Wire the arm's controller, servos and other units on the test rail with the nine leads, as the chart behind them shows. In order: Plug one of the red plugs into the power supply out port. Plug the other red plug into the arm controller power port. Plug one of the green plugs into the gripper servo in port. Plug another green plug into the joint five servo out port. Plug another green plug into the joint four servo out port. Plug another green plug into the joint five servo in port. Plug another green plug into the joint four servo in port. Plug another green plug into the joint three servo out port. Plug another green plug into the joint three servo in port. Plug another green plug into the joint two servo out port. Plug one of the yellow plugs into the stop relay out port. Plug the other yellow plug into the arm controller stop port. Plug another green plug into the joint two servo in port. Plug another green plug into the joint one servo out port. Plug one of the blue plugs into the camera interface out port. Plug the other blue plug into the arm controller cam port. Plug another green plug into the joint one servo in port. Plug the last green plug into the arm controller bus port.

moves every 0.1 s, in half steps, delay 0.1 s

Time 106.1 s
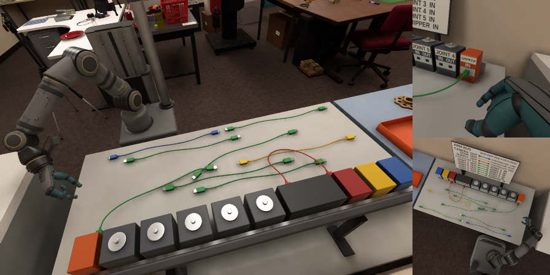C546 R382631325557582506511499401015t513520604i513559606m506536562e384566412

hold
B500505500
B500513500
B499524500
B499533500
B498542501
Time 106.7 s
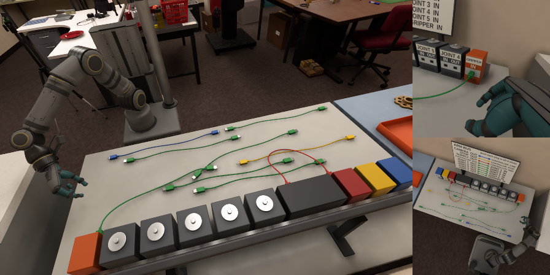C546 R388631327557582506511499401015t513520604i513559606m506536562e389566413

B498550501
B498557500
B498562500
B498567501
B497570501
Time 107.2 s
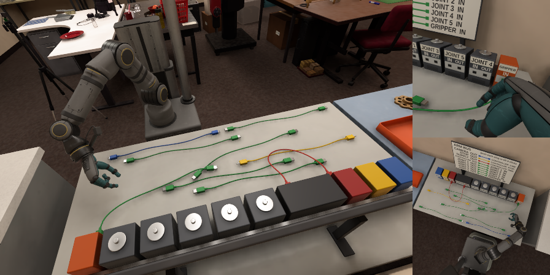C546 R412631334557582506511499401015t513520604i513559606m506536562e415566420

B497572500
B498572500
B498570501
B498567501
B497563500
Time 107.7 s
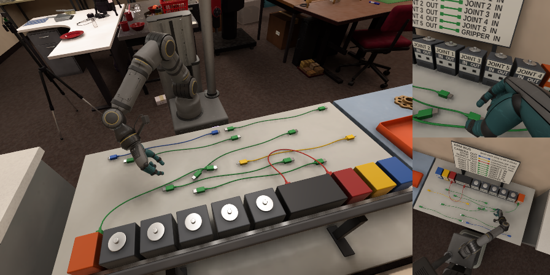C546 R452631344557582506512499401015t513520604i513559606m506536562e451566430

B498558500
B498551500
B499543501
B499534500
B499525500
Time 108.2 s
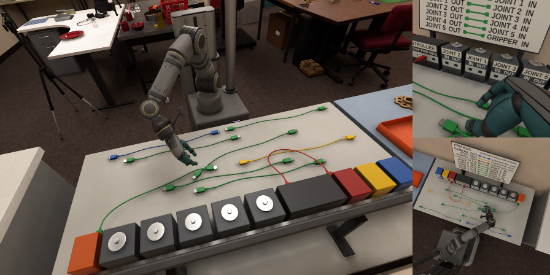C546 R478631352557582506512499401015t513520604i513559606m506536562e478566438

B499515500
hold
hold
hold
hold
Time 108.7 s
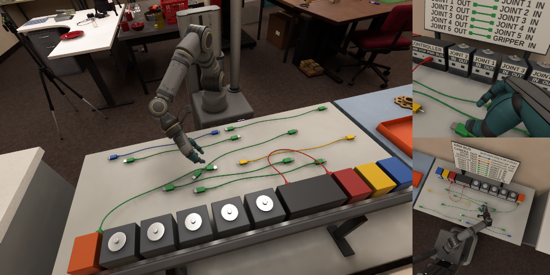C546 R483631353557582506512499401015t513520604i513559606m506536562e485566440

R506524499500500504500
R510548499499502509500
R516570500499502513500
R518574502499502513500
R516568500500502512500
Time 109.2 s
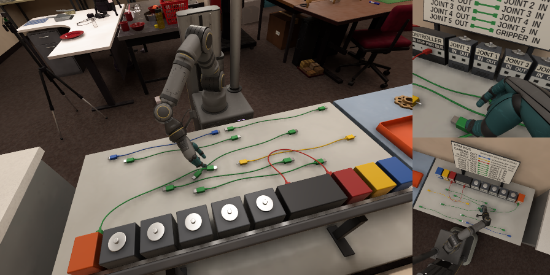C546 R485639353553585505511499401015t513520604i513559606m506536562e485566439

R512554500499502509500
R507532500
R504514500501500503500
hold
R500502500
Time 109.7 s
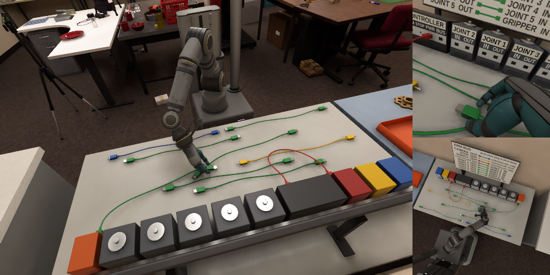C546 R487648353549587504510499401015t513520604i513559606m506536562e486567437

hold
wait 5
Rt500504500i500494500
R500502500
Rt500504500i500494499
Rt500504500i500494499
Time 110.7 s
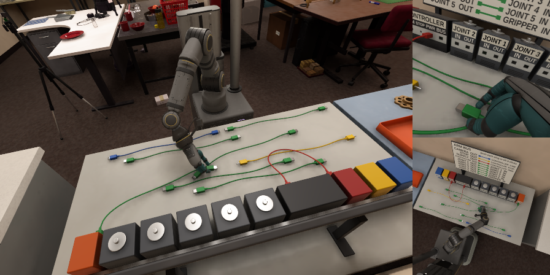C546 R487648353549587505510500401010t513523604i513554606m506536562e486567437

Ri500495500
R500496500t500499500i500501500
R500476500500508500500t500504499i501496499
R497452498498518499500t500509498i501492497m500500498
R484426488499536497500t501512497i502489496m500500497
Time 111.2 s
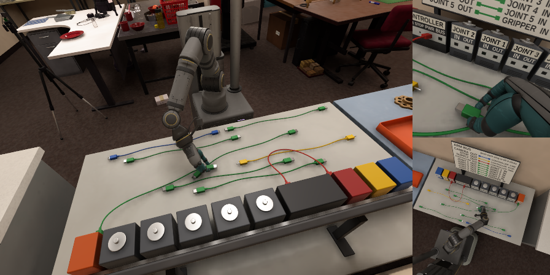C546 R487647353549587504508500400007t513525604i513551605m506536562e486567437

R466414475500554496500
R443422456500566496500m500500497
R422442440499572494500i501490497
R407466426498572496500m500500497
R401484421496574495500
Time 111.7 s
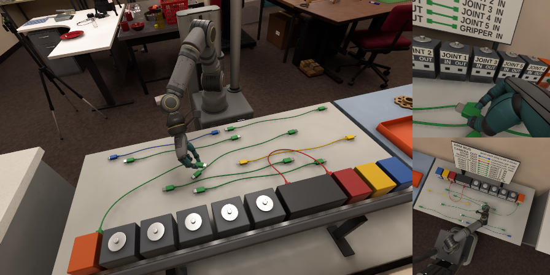C546 R477632345549586483468500405005t513526604i513550605m506536558e489563445

R398494418496574495500
R399498417496574495500m500500497
R401504416497574498500
R410512414497574498500
R428524414496574500500
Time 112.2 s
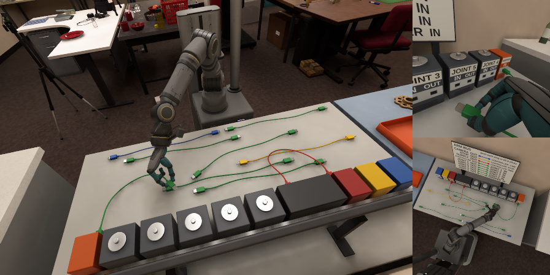C546 R455631327537583459424501435005t513526604i513550605m506537554e490568433

R450534420496572500500m500501499
R478538433494562501500
R496536449496548502500
R506526464496530502500
R507516476
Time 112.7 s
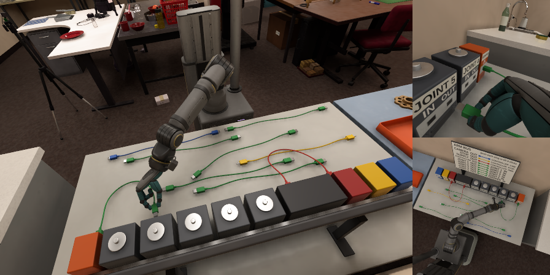C546 R446637312516582445403501474006t513526604i513550605m506538553e502585415

R503506488499506502500
hold
hold
hold
R499498494508504498500
R497498489515506495500
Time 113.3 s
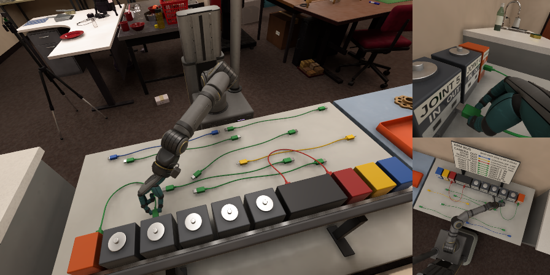C546 R447639310513582444402500478006t513526604i513550605m506538553e505590412

R498498487515506495500
R499498490509504496500
R501498491
R501500491
R501500491
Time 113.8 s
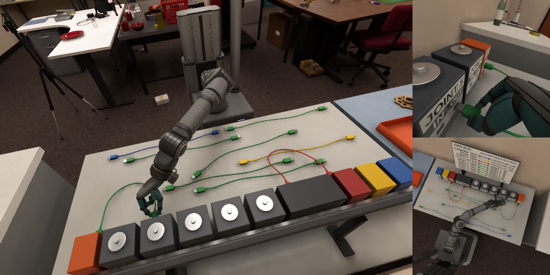C546 R447638308513585450402504482006t513526604i513550605m506538553e502595409

R502500492
hold
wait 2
Rt501514496i502486495
Rt503524490i505476489m500500501
R503500495499500502500t505533483i507468481
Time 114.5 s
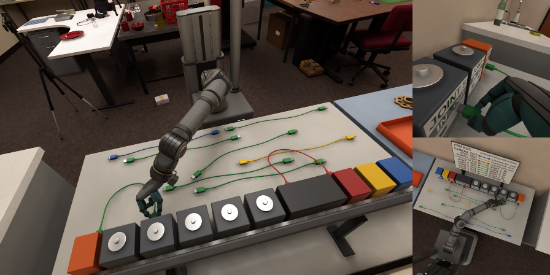C546 R447638307513585450402504482006t512526604i513550605m506538553e501596408

R506500490500500504500t505533482i507468480
R508500486t505533483i507467480
R511502486500502504500m500500499
R511502486
R512502484499504502500
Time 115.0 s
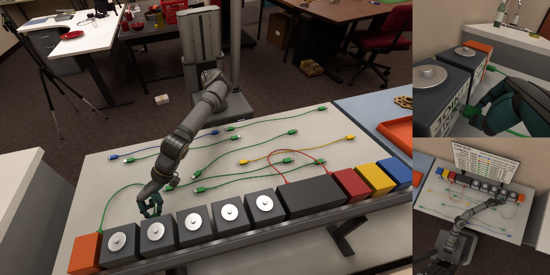C546 R447638306511586450402502483004t511528604i513550605m506537553e502598407

R513502482499504502500
R514504481
R515504479
R515504479
R514504481498498499500t510531484
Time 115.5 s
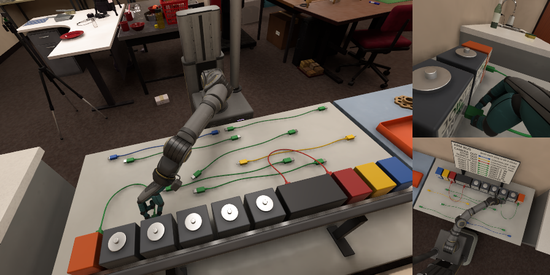C546 R448638305508586449401501486003t508529603i513551605m506537553e501600406

Rt509531483
hold
hold
R505500496t504517494i503481492
R500496504t501500500i500499500
R498482518503494499500t500499500i500501500
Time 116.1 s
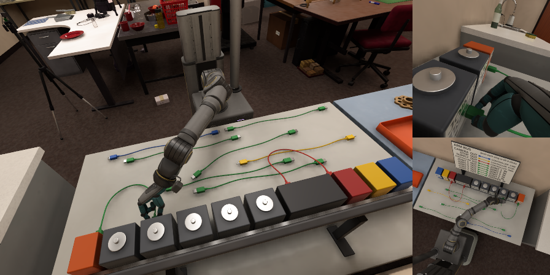C546 R449638303508586449401501486003t508529603i513552606m506537553e501601406

R503468530508486502500t500498500
R522460541520468505500t500498500i500500499
R546464544531450510500t500496500i500502499m500500501
R564474541538438514500t502493501i500506500m500499504
R574484536540432520500t503494501i500505500
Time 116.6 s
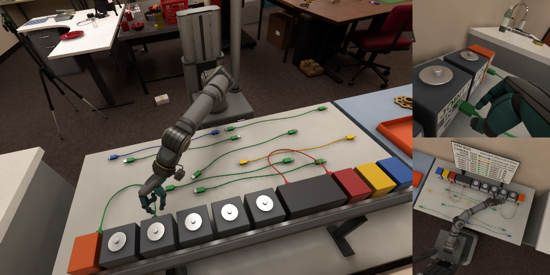C546 R452633310513590458404500471007t508526603i513554605m506537553e503592410

R582490531538432523500t503496501m499500505e519466526
R585494529536432525500t503498501m499500505e525474525
R588498528533432530500m500500505
R588498528531432533500
R588500528527432536500m500500502
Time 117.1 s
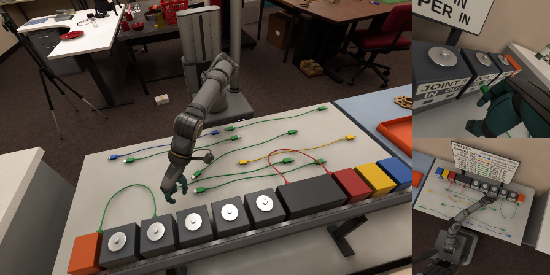C546 R467631317511599488426499433015t512520604i513559605m505536560e507584416

R590500529524432538500
R590500529520432540500
R592500530514432542500
R591500532512432542500
R590500534507432542500
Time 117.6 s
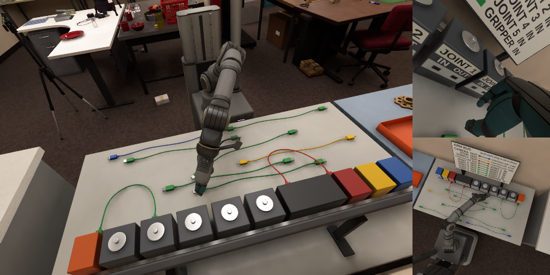C546 R485631324484599504468499405015t513520605i513559605m505536562e515578425

R585502533503434544500
R576502530498438541500
R551502520498456529500
R526500511498476515500
hold
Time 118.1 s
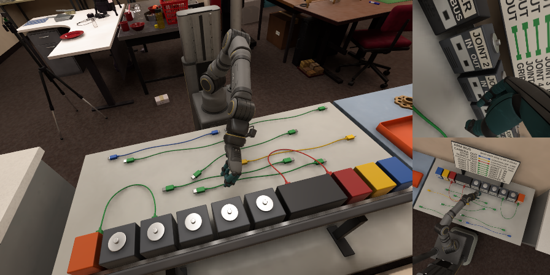C546 R502631330453588490518499402015t513520605i513559605m505536562e520572437

hold
R498500499
hold
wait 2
B497493500
B493480500
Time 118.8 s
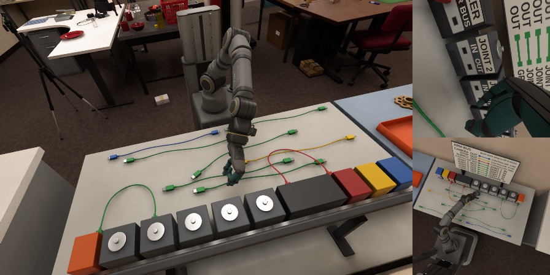C546 R503631331451587488522499402015t513520605i513559605m505536562e520571437

B489465500
B485454500
B482446500
B480443500
B481443500
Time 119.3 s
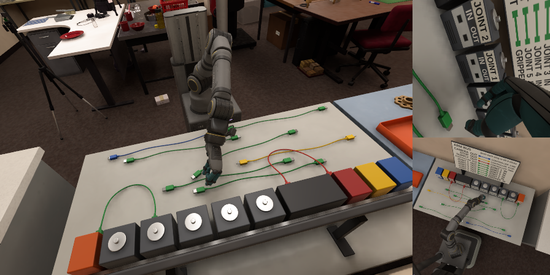C546 R487631332451587488522499402015t513520605i513559605m505536562e500571439

B482447501
B485455501
B489468500
B494482500
hold
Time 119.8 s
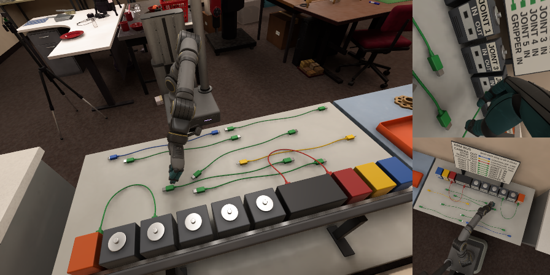C546 R457631335452587488522499402015t513520605i513559605m505536562e474571442

hold
hold
hold
hold
R497526501
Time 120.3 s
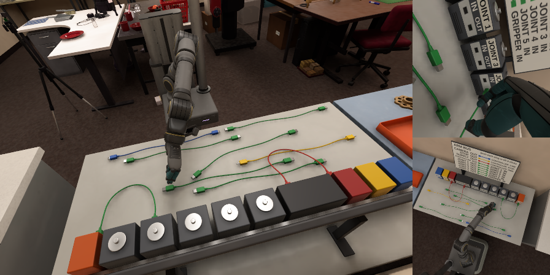C546 R456631335451587488522499402015t513520605i513559605m505536562e472571442

R496552500500502500500
R494576499
R494582499
R493574500500502500500
R494558501
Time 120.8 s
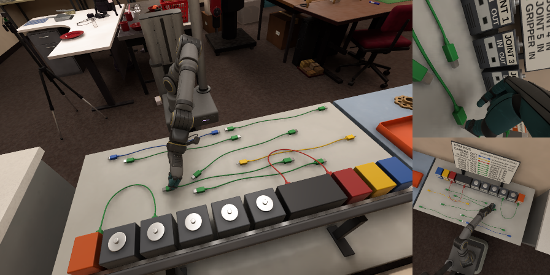C546 R456643335451587489521499402015t513520605i513559605m505536562e475574439

R496536500
hold
hold
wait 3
R500502500t500503500i500498500
Rt500506500i500496500
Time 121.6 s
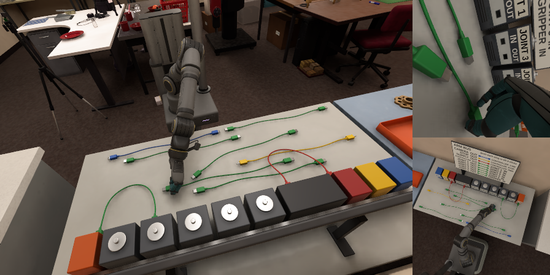C546 R455649335451587489520499402015t513520605i513559605m505536562e477576437

Ri500496500
R497502501t501505500i500495500
Rt501506500i500495500
R498500499500498500500t501506500i500495500
R498484499500490500500t501504500
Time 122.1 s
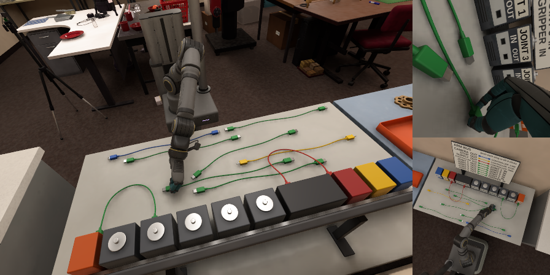C546 R455649335451586489520499402006t511526605i513554605m505536562e477576437

R499468502503478499500t502505498i501496498
R497458505503456499500t501508497i501492497m500500498
R496456507501436498500t501505498i501495498m500500497
R496456507498424499500t500506498i501495499e365454521
R496450507497420501500t500507498i501494498m500500497e374470521
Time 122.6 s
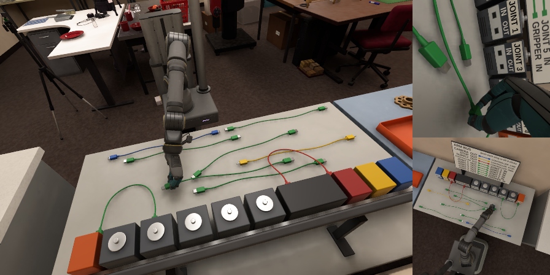C546 R455645336455587481540501408005t512527605i513553605m505536561e465570439

R496450510497418501500t500508498i501492498e394484517
R495452511498416499500t501509497i501491497m500500497
R494452513497412498500t501510497i501490497
R494456517497410498500m500500497
R494464525498410496500t501510497i502490497
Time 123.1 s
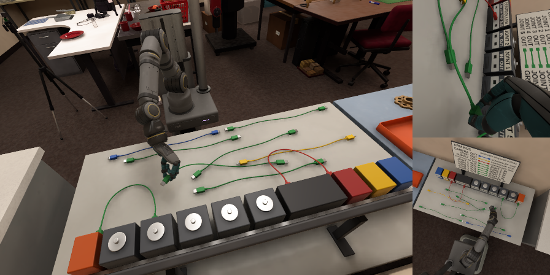C546 R454635338475586456588501452004t512528604i513552605m505537556e443566442

R492474533499410497500m500500498
R493486531501428498500
R493494519501456498500
R498498508501480498500m500501499
Rt501508498i501491498
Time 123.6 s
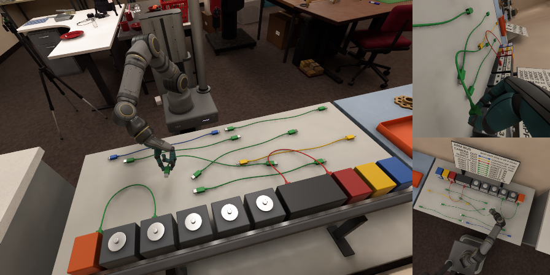C546 R454630343499586449600500499004t512528604i514552605m506537554e435569439

Rt500505499i500495499
Rt500504499i500496499m500500501
R500500500m500500502 B501499500
B504492500
Rm500500502 B511479500
